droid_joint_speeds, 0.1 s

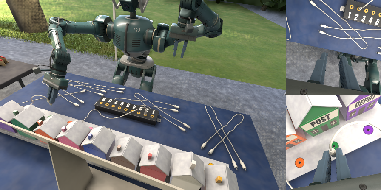R joints 103 25 -112 73 76 -64 68, 662 -178 114, 50 -14 -85, -24 -97 2, 11. L joints 144 62 -113 96 -62 113 -145, 386 352 338, 0 0 -100, 0 -100 0, 23. Torso joints 259. Base. Camera 1063 365 597, -77 -19 -62, -29 96 7

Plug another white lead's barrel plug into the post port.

[-0.12, -0.03, -0.41, 0.14, -0.87, 0.56, 0.69, 1.00, -0.01, 0.03, -0.01, 0.04, -0.02, -0.03, 0.00, 0.79, 0.014, 0.000, 0.000, 0.00]
